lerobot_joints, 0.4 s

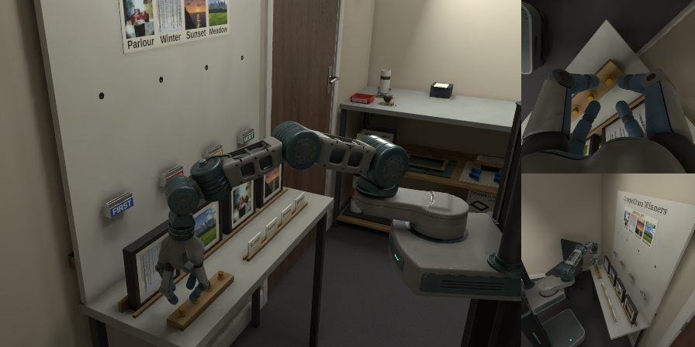R joints 16 -46 65 48 7 65 47, 699 194 96, 5 -3 -100, 91 -41 6, 44, tips 0 -32 158, 32 0 158, 0 31 157, -31 0 157. Torso joints 589. Camera 447 1151 809, 6 -92 -38, -100 -7 1
{"j1.pos": 16.5, "j2.pos": -45.6, "j3.pos": 65.0, "j4.pos": 48.5, "j5.pos": 6.9, "j6.pos": 64.7, "j7.pos": 47.0, "grip.pos": 27, "thumb_x.pos": 0.0, "thumb_y.pos": -31.5, "thumb_z.pos": 157.7, "index_x.pos": 31.8, "index_y.pos": 0.0, "index_z.pos": 157.7, "middle_x.pos": 0.0, "middle_y.pos": 31.4, "middle_z.pos": 157.3, "ring_x.pos": -31.4, "ring_y.pos": 0.0, "ring_z.pos": 157.3, "t1.pos": 588.6}

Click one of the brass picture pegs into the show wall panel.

{"j1.pos": 13.8, "j2.pos": -39.4, "j3.pos": 68.3, "j4.pos": 44.3, "j5.pos": 0.3, "j6.pos": 67.3, "j7.pos": 49.4, "grip.pos": 28, "thumb_x.pos": 0.0, "thumb_y.pos": -31.5, "thumb_z.pos": 157.7, "index_x.pos": 31.4, "index_y.pos": 0.0, "index_z.pos": 157.0, "middle_x.pos": 0.0, "middle_y.pos": 31.6, "middle_z.pos": 157.0, "ring_x.pos": -31.6, "ring_y.pos": 0.0, "ring_z.pos": 157.0, "t1.pos": 588.6}
